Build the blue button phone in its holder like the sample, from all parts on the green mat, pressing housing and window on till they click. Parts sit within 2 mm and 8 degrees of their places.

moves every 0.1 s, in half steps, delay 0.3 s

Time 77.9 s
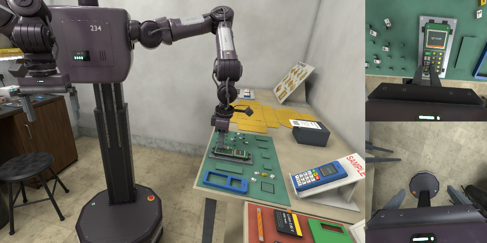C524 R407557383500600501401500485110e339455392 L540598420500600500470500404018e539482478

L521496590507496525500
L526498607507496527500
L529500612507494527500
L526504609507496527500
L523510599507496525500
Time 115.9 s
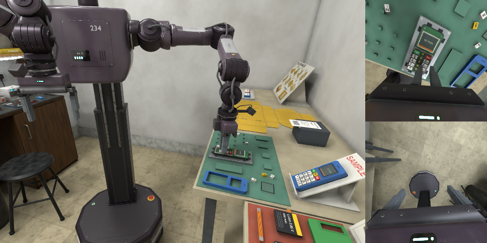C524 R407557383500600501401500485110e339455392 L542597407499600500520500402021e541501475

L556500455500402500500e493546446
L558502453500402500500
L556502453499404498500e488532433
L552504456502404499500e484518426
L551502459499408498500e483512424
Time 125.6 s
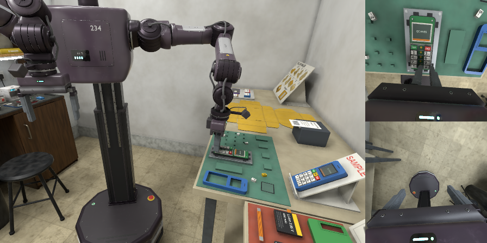C524 R407557383500600501401500485110e339455392 L536597411500600499464499407018e541497478

L584500427499572498500
L591502423499576498500e492556413
L585506427499574498500e485548407
L575508434499570498500e479528402
L558514453499562498500e479514410
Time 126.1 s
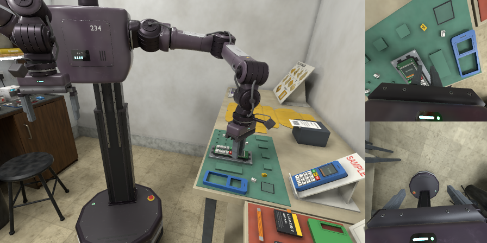C524 R407557383500600501401500485110e340455392 L556597394499600500417499445021e540509464

L541512468499548496500
L519510486499528496500
L505502496499510498500
L499498502
hold
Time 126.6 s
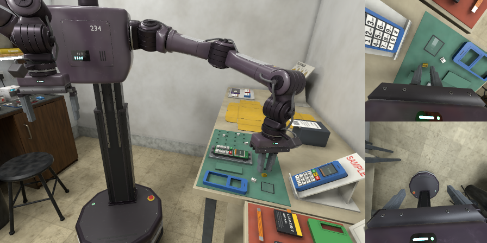C524 R407557383500600501401500485110e339455392 L570601382500600500400500491021e536513446

hold
L496504501
L496510501
L497510503
L499504502
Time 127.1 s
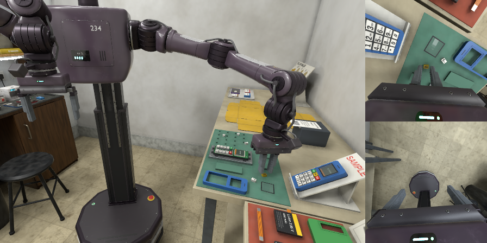C524 R407557383500600501401500485110e339455392 L570602382500600500400500492021e536514445

hold
hold
L497498503500500500490
hold
hold
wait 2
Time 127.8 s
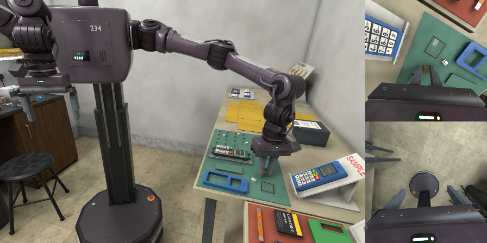C524 R407557383500600501401500485110e339455392 L570603382500600500400500491021e536514444

hold
L496498501499500498497
L497498503499500498497
L497496503500500500497
L497496503500498500497
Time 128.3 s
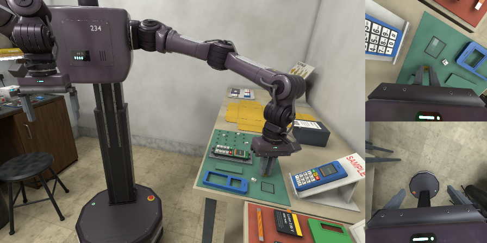C524 R407557383500600501401500485110e339455392 L570604382500600500400500492014e536514444

L497498503500500500506
L497498503500500500500
hold
hold
hold
hold
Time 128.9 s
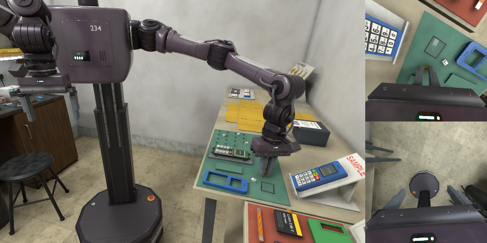C524 R407557383500600501401500485110e339455392 L570603382500600500400500491014e536514445

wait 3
L497486503
L493476506500496500500
L483468521500474500500
L470466542500448500500
L456472564500430500500
L443480580498422501500
L436488590498416501500
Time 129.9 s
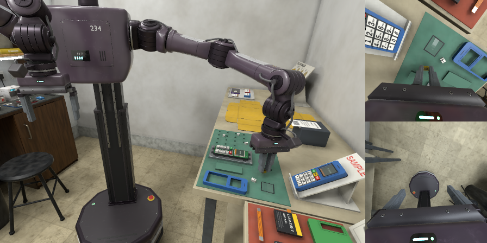C524 R407557383500600501401500485110e339455392 L568599385500600500403500477014e538512452

L432494593501410502500
L442502576501418502500
L457508555501432502500
L476508532501456502500
hold
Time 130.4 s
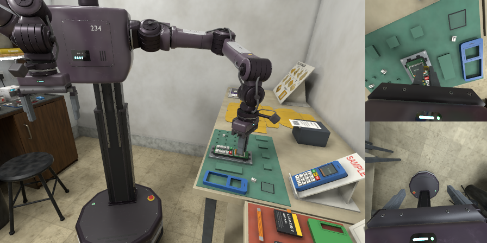C524 R407557383500600501401500485110e339455392 L552595407501600500446500416014e541499477

hold
hold
hold
hold
L499504502
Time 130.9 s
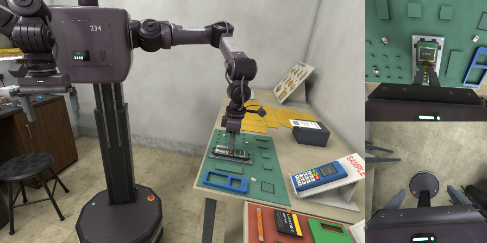C524 R407557383500600501401500485110e339455392 L548597412500600500470500405014e541496479

L499510502500498500500
L499508502
L498504501
hold
hold
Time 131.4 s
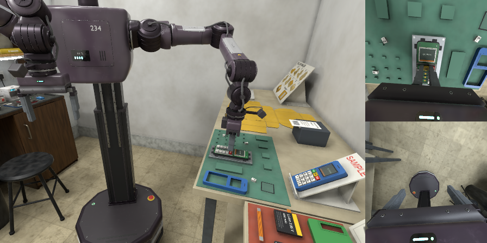C524 R407557383500600501401500485110e339455392 L548598412500600500470500404014e541497479

hold
hold
L497496503498500501515
hold
L499498502
hold
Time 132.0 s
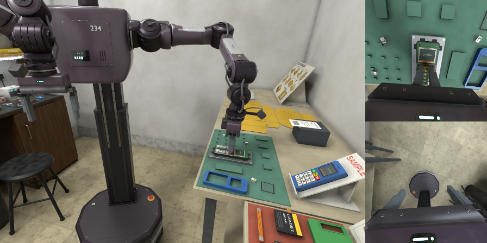C524 R407557383500600501401500485110e339455392 L548598412500600500470500405014e541497479

L498498501500500500505
L496498501500500500490
hold
hold
hold
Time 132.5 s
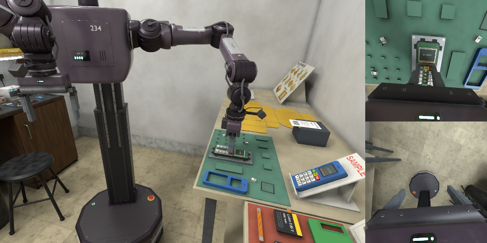C524 R407557383500600501401500485110e339455392 L548598412499600500470499405029e541497479

hold
hold
L499492502
L501486502499496498500
L504486507499474498500
L513492515500448500504
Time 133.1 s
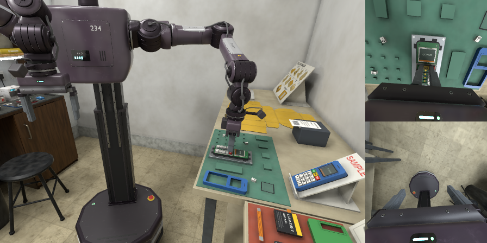C524 R407557383500600501401500485110e339455392 L548598412499600500470499405016e541496479

L524496527500426500500
L533498537500414500500
L543498544500404500500
L546500547501398502500e496490522
L549502549500394500500
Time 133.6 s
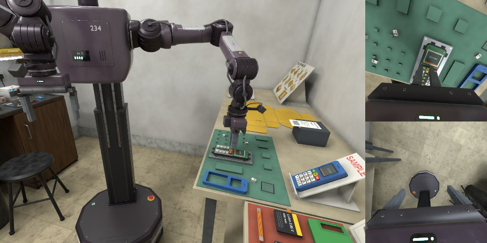C524 R407557383500600501401500485110e339455392 L552596416500600500514500401016e540493482

L549504549500394500500
L544508546500400500500
L537510537500408500500
L526514528500420500500
L517514518500436500500
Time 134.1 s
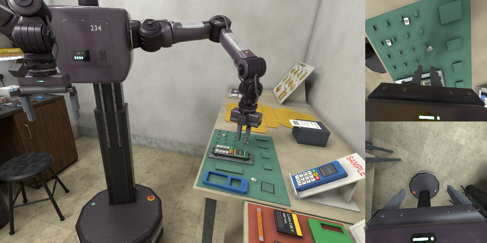C524 R407557383500600501401500485110e339455392 L566598429500600500590500456020e538489488

L507508510500464500500
hold
hold
hold
L498504501
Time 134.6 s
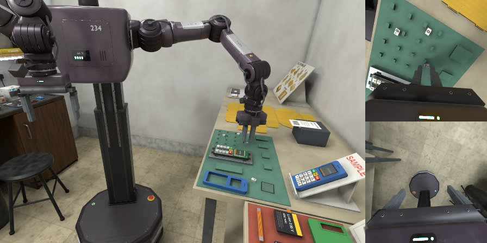C524 R407557383500600501401500485110e339455392 L571601435499600500599501511020e538490488

L498512501499500498500
L497510503
L497506503
hold
hold
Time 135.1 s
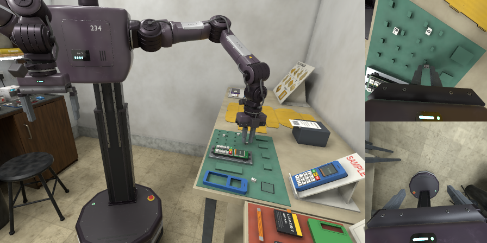C524 R407557383500600501401500485110e339455392 L571603434500600500599500511020e538490487

L499498502500500500490
hold
hold
hold
hold
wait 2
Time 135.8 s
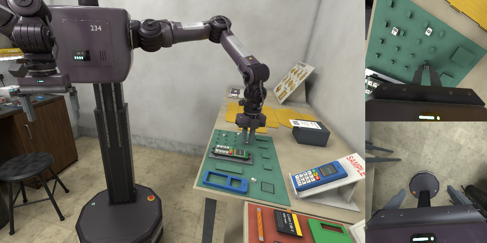C524 R407557383500600501401500485110e339455392 L571603435500600500599500511014e539491487

hold
L498488501
L496478501500504500500
L491472496500528500500
L480472489500552500500
L467476478500572500500
L457480471500586500500
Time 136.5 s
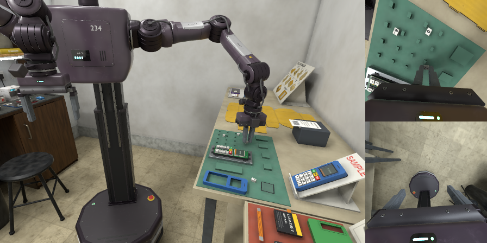C524 R407557383500600501401500485110e339455392 L571601434500600500600500507014e538489488

L446484463500596500500
L441488458500602500500e506518484
L440494454500606500500e508526483
L440496454500606500500
L444500462500600500500
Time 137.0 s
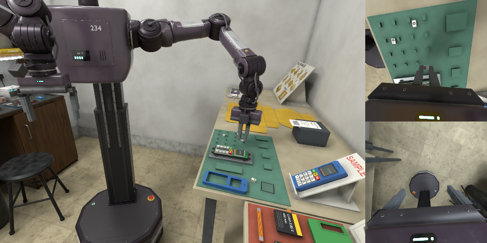C524 R407557383500600501401500485110e339455392 L561595426500600500576500435014e538489487

L452502468500592500500
L464504477498578501500
L475506486498564501500
L488504493499536498500
L496500499499512498500
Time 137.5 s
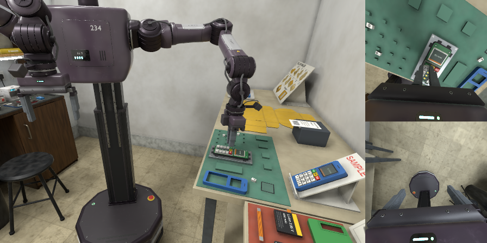C524 R407557383500600501401500485110e339455392 L546595415500600500493500400014e540494481

hold
hold
L497504503
L496510501501500502500
L498508501
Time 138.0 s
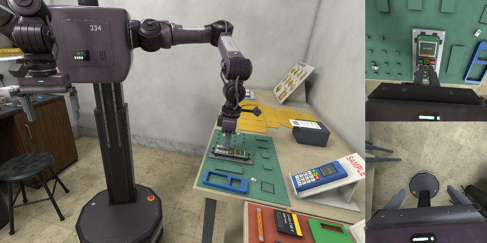C524 R407557383500600501401500485110e339455392 L545597413500600500470500405014e540495480

L498504501
L499500502
hold
hold
hold
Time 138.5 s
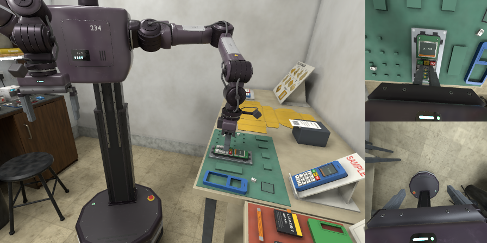C524 R407557383500600501401500485110e339455392 L544599413499600500470500405014e540496480

hold
hold
L500498500
hold
hold
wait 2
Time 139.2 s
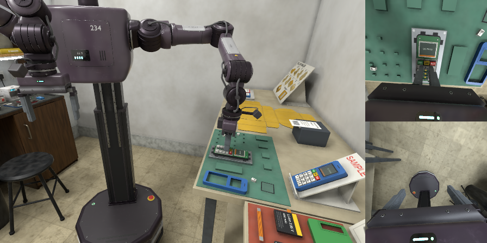C524 R407557383500600501401500485110e339455392 L545599413499600500470500405014e540496480

L496498501499500498514
hold
L499498502500500500500
L499498502
L499498502500500500489
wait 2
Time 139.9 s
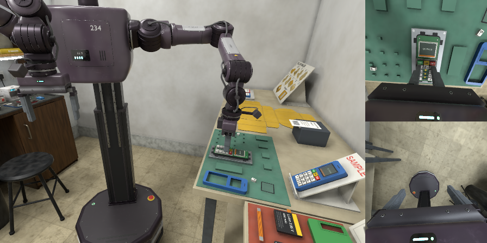C524 R407557383500600501401500485110e339455392 L545599413500600500470500405028e540496480

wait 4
L496498501
hold
L496498501500500500504
L497498503500500500496
hold
hold
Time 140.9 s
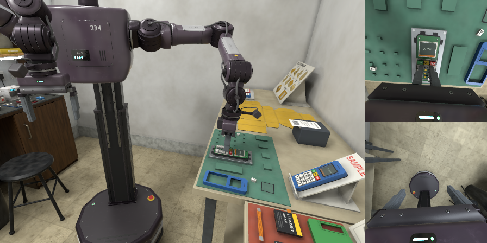C524 R407557383500600501401500485110e339455392 L544599413500600500470500405016e540496480

L500498500
hold
L500498500
L499498502500500500504
L499498502
